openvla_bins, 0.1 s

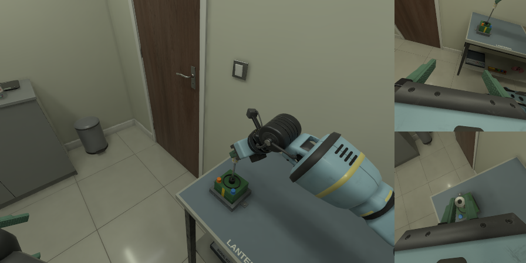R 131 71 608, -28 33 90, 88 -28 38, 20. L -380 236 405, 58 7 81, 71 44 -55, 110. Base. Camera 627, 0 -81 -58

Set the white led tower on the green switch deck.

128 129 129 128 128 128 25 128 128 128 128 128 128 255 128 128 128
